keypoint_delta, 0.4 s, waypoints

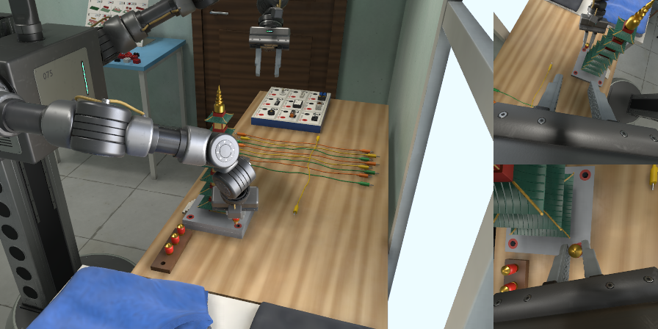R -22 690 914, 0 87 50, 100 0 -1, 20. L 60 390 1166, -7 78 -62, -99 0 11, 41. Base. Camera 762, 0 51 86, 100 -1 0

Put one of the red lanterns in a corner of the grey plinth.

R504500503520500500481500500 L499500499
